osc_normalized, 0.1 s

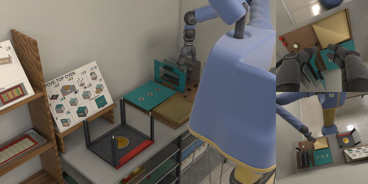R 630 -465 297, 0 3 -100, 41 91 3, 32, tips 0 -27 176, 15 26 178, -15 27 178. Base. Camera -581 1253 1440, 59 -60 -54, -72 -69 -2

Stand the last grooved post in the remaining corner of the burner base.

[0.023, -0.179, 0.003, 0.000, 0.000, 0.000, 0.58, 0.000, 0.000, 0.000, 0.000, 0.000, 0.000, 0.000, 0.000, 0.000, 0.000, 0.000, 0.000]
